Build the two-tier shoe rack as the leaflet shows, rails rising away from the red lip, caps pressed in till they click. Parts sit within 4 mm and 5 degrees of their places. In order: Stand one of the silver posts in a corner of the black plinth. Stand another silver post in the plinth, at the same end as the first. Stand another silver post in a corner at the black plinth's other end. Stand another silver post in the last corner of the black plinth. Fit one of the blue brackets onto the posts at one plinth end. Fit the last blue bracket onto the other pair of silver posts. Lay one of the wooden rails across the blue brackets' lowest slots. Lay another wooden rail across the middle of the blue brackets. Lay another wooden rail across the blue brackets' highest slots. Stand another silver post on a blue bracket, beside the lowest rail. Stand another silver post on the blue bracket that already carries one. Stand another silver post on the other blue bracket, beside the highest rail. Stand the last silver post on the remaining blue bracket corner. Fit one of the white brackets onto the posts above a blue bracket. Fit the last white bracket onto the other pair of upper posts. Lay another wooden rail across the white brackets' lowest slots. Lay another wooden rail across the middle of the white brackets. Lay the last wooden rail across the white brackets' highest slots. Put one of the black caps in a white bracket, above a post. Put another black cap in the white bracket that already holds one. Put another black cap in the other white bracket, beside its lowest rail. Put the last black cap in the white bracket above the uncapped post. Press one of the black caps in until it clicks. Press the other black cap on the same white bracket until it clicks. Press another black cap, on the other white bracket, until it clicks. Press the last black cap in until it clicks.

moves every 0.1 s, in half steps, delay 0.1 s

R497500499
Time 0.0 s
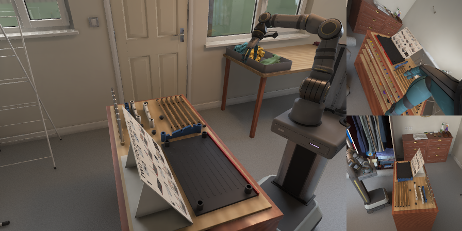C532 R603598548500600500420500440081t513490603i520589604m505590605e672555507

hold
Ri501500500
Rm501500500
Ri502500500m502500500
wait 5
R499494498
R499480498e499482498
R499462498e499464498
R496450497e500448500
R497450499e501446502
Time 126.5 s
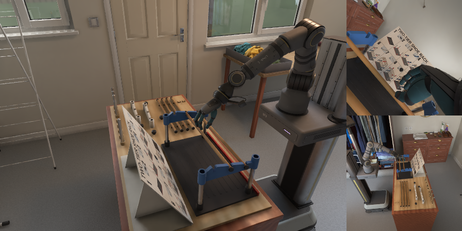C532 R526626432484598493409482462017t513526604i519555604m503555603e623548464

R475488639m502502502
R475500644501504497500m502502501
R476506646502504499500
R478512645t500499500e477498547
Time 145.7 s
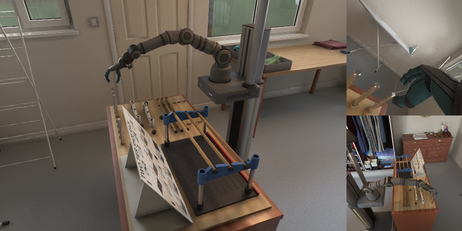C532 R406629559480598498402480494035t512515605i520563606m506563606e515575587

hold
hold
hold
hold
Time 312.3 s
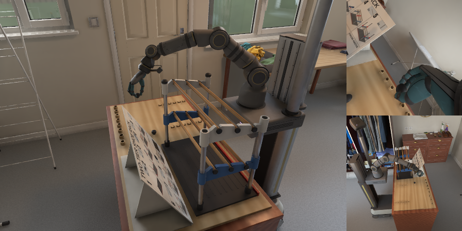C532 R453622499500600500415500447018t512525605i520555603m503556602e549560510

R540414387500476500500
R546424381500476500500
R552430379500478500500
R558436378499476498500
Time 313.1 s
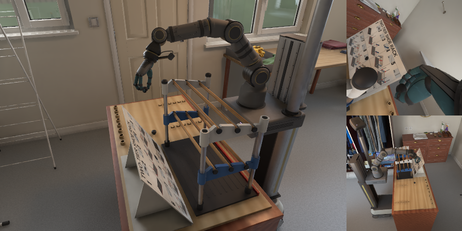C532 R468599462500600500432500427018t512525605i520555603m503556602e560551500

R581452384500478500500
R587454388500476500500
R591456390499476498500
R594458393499476498500
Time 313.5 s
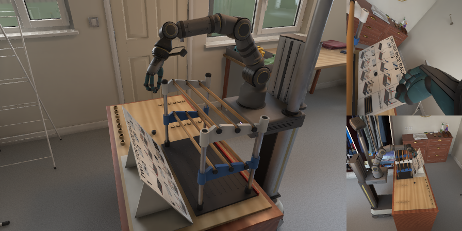C532 R481591443500600500442500419018t512525605i520555603m503556602e566548496

R598458396499476498500
R602462400500480500500
R608462402
R610466408
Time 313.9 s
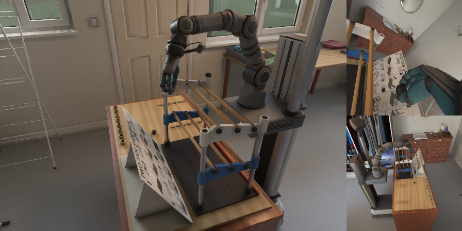C532 R497585427500600500452500412018t512525605i520555603m503556602e571545493

R614466410
R618470413499498498500
R620472418
R625476423
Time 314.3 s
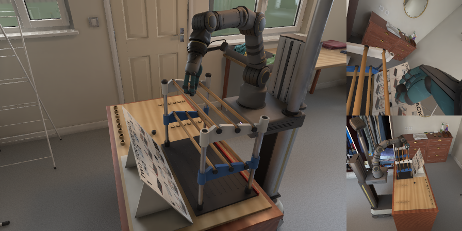C532 R515580412500600500453500411018t512525605i520555603m503556602e579543492

R626478426
R631480431
R634484436
R636490442
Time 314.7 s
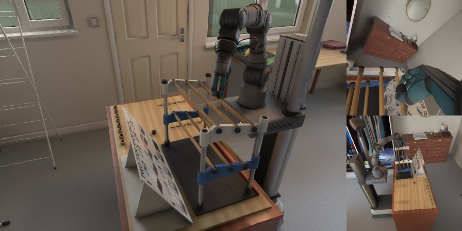C532 R535577400501600500454500411018t512525605i520555603m503556602e585542491

R637498448
R628506457
R609514468
R580520481
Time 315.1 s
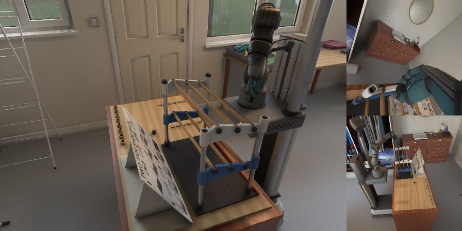C532 R556577392501600500454500411018t512525605i520555603m503556602e590541490

R548524490
R525520497
hold
hold
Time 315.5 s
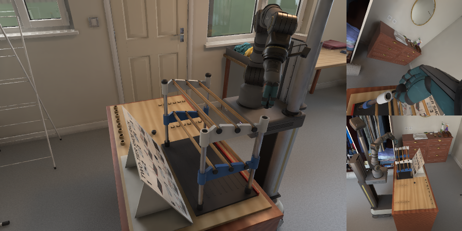C532 R565580389501600500454500411018t512525605i520555603m503556602e592541490

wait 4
R496498502
R495498503
hold
hold
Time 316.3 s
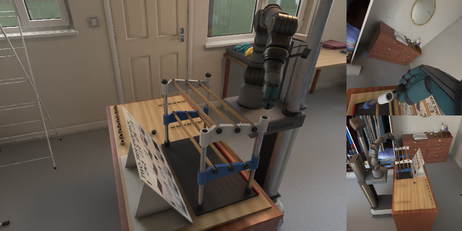C532 R565580389501600500454500411018t512525605i520555603m503556602e592541490

hold
hold
R502520508
R504538512
R504550513
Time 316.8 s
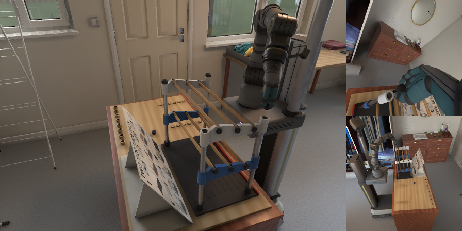C532 R565582390501600500454501411018t512525605i520555603m503556602e592541490

R502548508
R498538505
R497526504
R497514504498500501500
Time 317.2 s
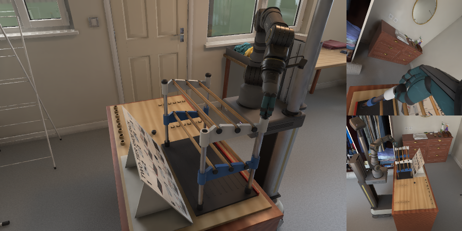C532 R566589391501600500454500411018t512525605i520555603m503556602e593540492

hold
hold
R498500501
hold
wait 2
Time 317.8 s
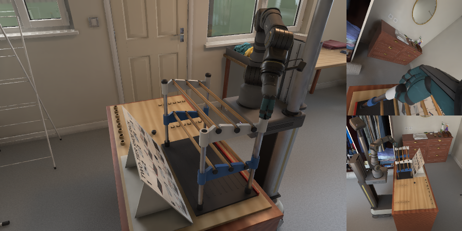C532 R566590391500600499454500411018t512525605i520555603m503556602e593540492

Rt500510498i499496499m500495499
Rt500503500i500499500m500498500
Rt500499500i500501500m500501500
Ri500501500
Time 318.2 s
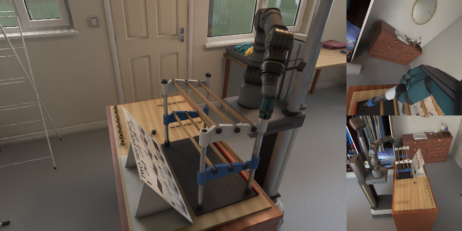C532 R566590391500600499454500411019t512524605i520555603m503557603e593540492

Rt500499500i500502500m500502500
Rt500498500i500502500m500502500
Rt500493500i500506501m500506501
Rt500487500i500511502m501511502
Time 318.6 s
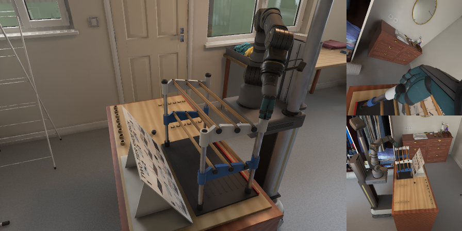C532 R566590391500600500454500411024t512522605i520558603m503559603e593540492

Rm502509502
Rt501493499m502505501
Ri500501500m501500500
hold
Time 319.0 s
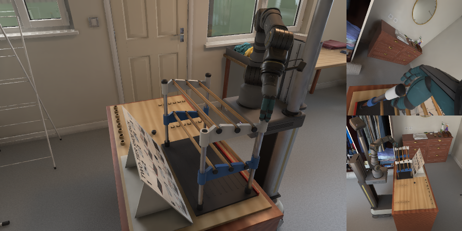C532 R566590391500600499454500411045t512511605i520568605m505569605e593540492

Rm500500501
hold
R498496501
R498492501
R498484501i500501500
R497468504500502500500
R493450508500504500500
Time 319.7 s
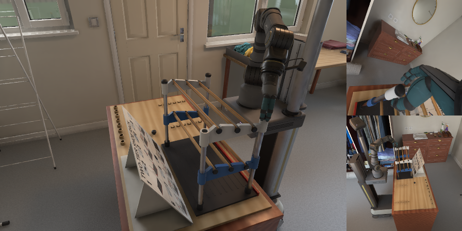C532 R566590391500600500454500411045t513510604i520568605m505569606e593540492

R474430528500508500500
R451420551500510500500
R426424577500514500500
R409438592500516500500
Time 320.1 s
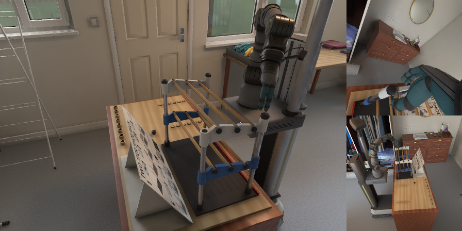C532 R563581394500600499451500413046t513510604i520568605m505569606e593539494

R401458602502516499500
R398472604502516499500
R397482607502516499500
R395488608500516500500
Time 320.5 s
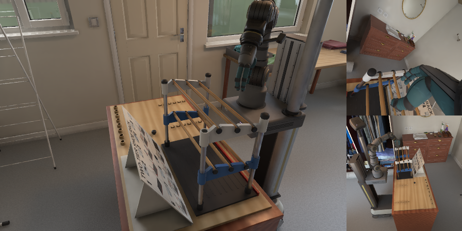C532 R549572408500600500444500417046t513510604i520568605m505569606e595538501

R395494608500516500500
R395500608500516500500
R395506608500516500500
R395508608500516500500
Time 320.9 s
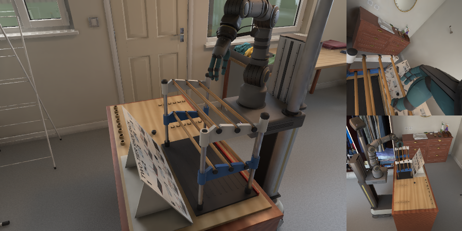C532 R532571425500600500437500422046t513510604i520568605m505569606e597538506

R395514608501516502500
R395516608501516502500
R397522607501516502500
R397524607500516500500
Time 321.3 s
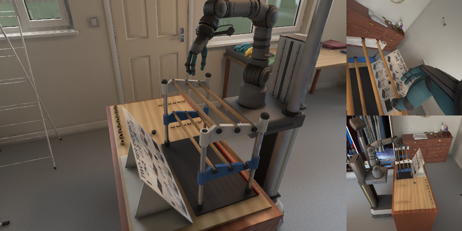C532 R516573442500600499431500428046t513510604i520568605m505569606e596538507

R398530606500518500500
R398532604500518500500
R398538604502516499500
R399542603502516499500
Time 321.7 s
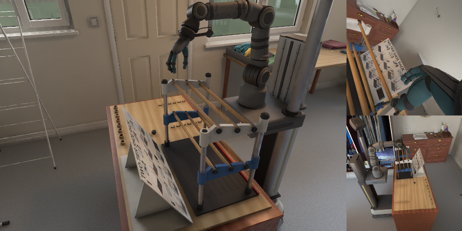C532 R500577458500600499424500435046t513510604i520568605m505569606e591538505

R401550602500516500500
R404558599501516502500
R408568594501516502500e433524482
R413580590501516502500
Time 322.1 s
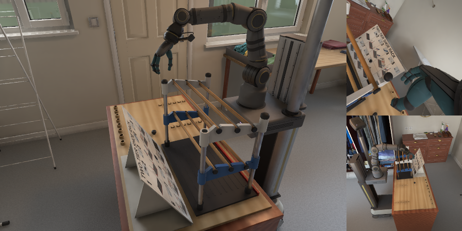C532 R485584474501600499419500441046t513510604i520568605m505569606e581540502

R424596577501516502500
R440610563501516502500
R460626542500516500500
R478638522500516500500
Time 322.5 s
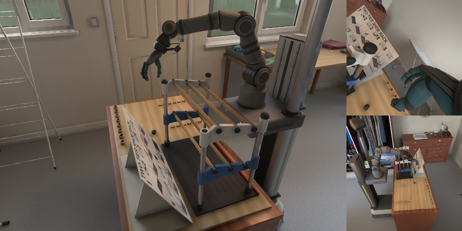C532 R472598487500600500414500449046t513510604i520568605m505569606e571545500

R491646509500518500500
R498648501500518500500
R501648502500518500500
R501648502500516500500
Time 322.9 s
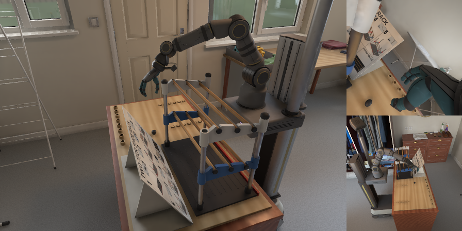C532 R469621490500600500410500457046t513510604i520568605m505569606e565548499

R501648502501516502500
R501644502501516502500
R501626502500514500500
R503602501500512500500e457536517
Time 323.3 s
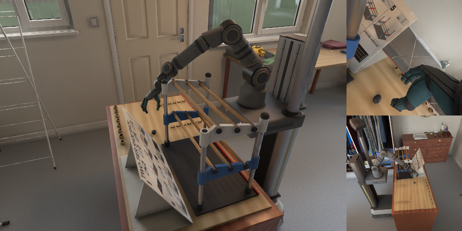C532 R469644490500600500406500465046t513510604i520569605m505569606e558553500

R500570500
R500546500
R500524500500502500500
hold
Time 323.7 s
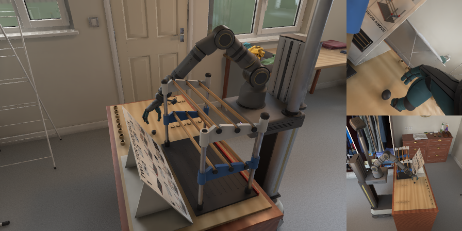C532 R470658490500600500405500470046t513510604i520568605m505569606e552558502

hold
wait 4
R501500497
hold
hold
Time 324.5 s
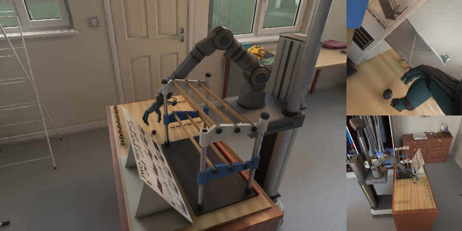C532 R470659490500600500405500470046t513510604i520568605m505569606e551559503

hold
hold
R501524497t500502500i500499500m500499499
R499550494t500507500i500497500m500497499
R499568494t500502500i500499500m500499500
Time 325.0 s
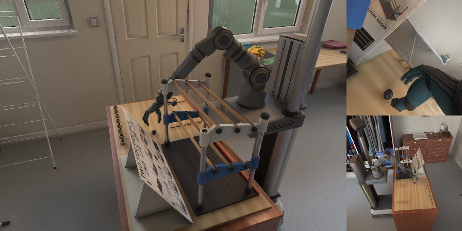C532 R470660489500600500405500470045t513510604i520568605m505568605e551559503

R500568496t500506500i500497500m500497500
R500554500t500499500i500499500m500499500
R500538500
R498520501
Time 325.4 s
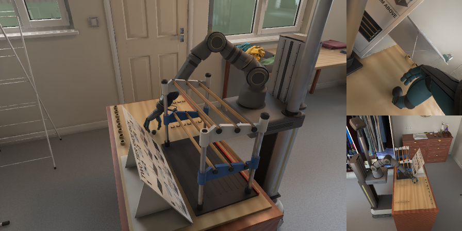C532 R470670489501600500405501470038t513515604i520566605m505566605e545566514

hold
hold
hold
hold
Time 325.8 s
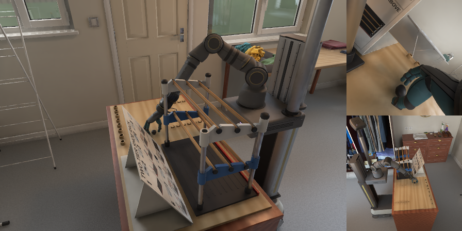C532 R470673489500600500405500470040t513513604i520566605m505566605e544569518

Rt501508500i498497500m498497501
Rt500508500i499493499m498493498
Rt501511499i500493499m499493498
Rt501511499i500493499m500493498
Rt501511498i500493498m500493497
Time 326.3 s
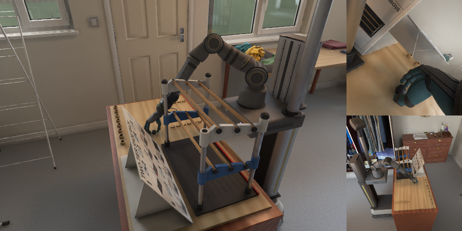C532 R470673489500600500405500470026t513521604i519560605m503560604e544569518

Rt501510498i500493498m500493497
Rt500511497i500493498
Rt499511497i499493498m501493497
Rt498512497
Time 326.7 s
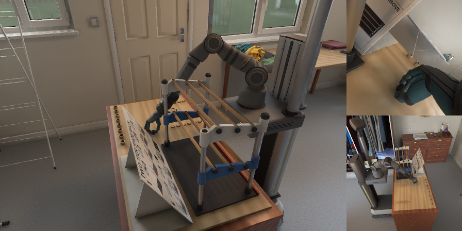C532 R470673489500600500405500470018t514525604i519555603m503557602e544569518

hold
hold
hold
R500476500500496500500
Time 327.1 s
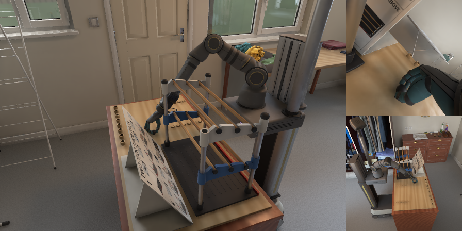C532 R470673489500600500405500470018t513525604i519554603m504557602e544569518

R500446500500492500500
R497404499501480502500
R497372499499468503500
R498354501500458500500
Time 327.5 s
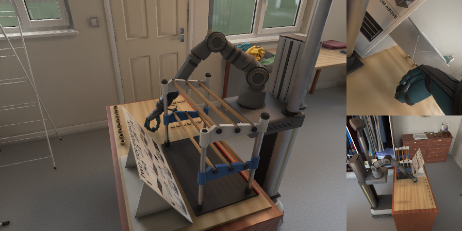C532 R470667489500600500406500466018t513525604i519554603m504557602e547563510

R503356501499456498500
R504396503501466497500
R504440503
hold
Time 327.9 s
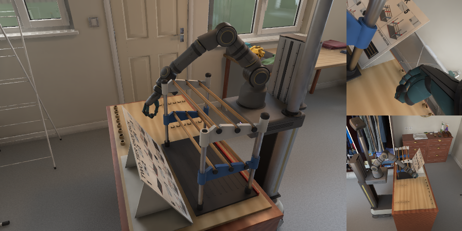C532 R470645489499600499415499447018t513525604i519554603m504557602e555555503

hold
hold
hold
R499456498500484500500
R498410496500470500500e519486497
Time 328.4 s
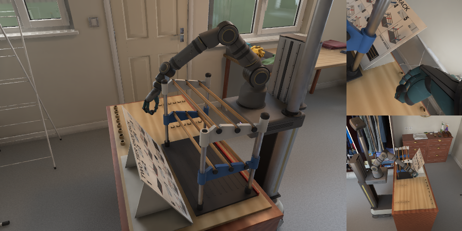C532 R470642489500600500417500444018t513525604i519554603m504557602e556554503

R498370487500456500500e521482497
R499360471500452500500
R500366446500450500500
R503376425500452500500
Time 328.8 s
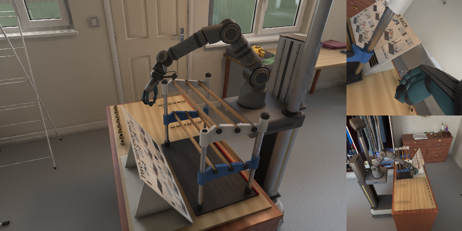C532 R470627487500600500429500429018t513525604i519554603m504557602e559552503

R509390404499452498500
R513402391499452498500
R523412384499450498500
R529420379500452500500
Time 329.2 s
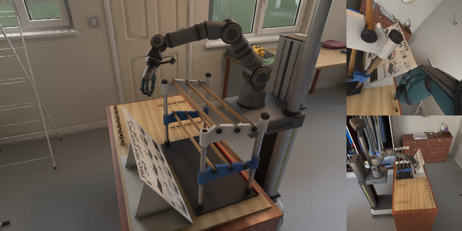C532 R471608474500600500450500413018t513525604i519554603m504557602e558552501

R539428376500456500500
R545434375500466500500
R555438377500478500500
R562442378
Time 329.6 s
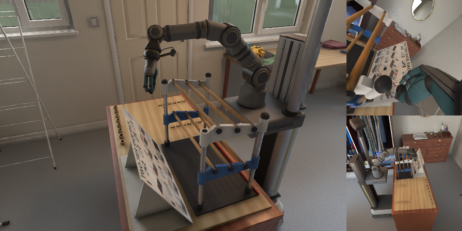C532 R476596454500600500473500404018t513525604i519554603m504557602e556555496

R573446381
R579450385
R588454390
R593458394
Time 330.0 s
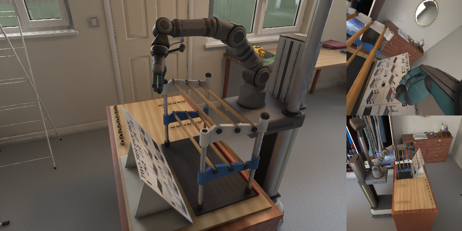C532 R486588435500600501478501402018t513525604i519554603m504557602e561553490

R593464407
R585470424
R561480452
hold
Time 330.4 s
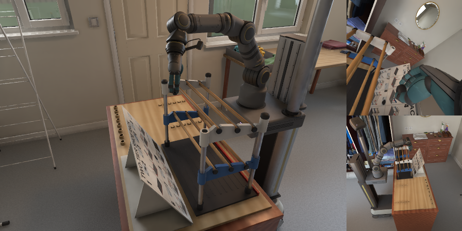C532 R501582419500600501478501403018t513525604i519554603m504557602e568549487

hold
hold
hold
hold
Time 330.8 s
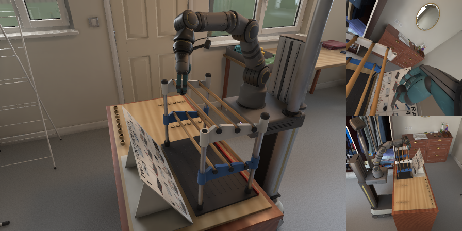C532 R505581416500600500478500402018t513525604i519554603m504557602e571548487

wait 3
R499500503 B500504500
B500514500
B500529500
B500544500
B500556500
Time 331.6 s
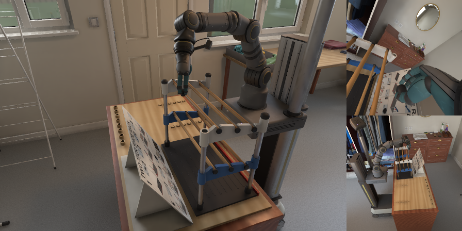C532 R506580412500600500478500402018t513525604i519554603m504557602e572548482

B500562500
B500562500
B500557500
B500548500
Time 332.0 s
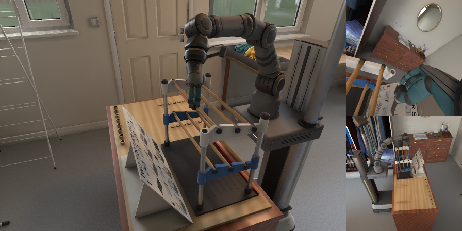C532 R514581389500600500478500402018t513525604i519554603m504557602e579548459

B500536500
B500520500
hold
hold
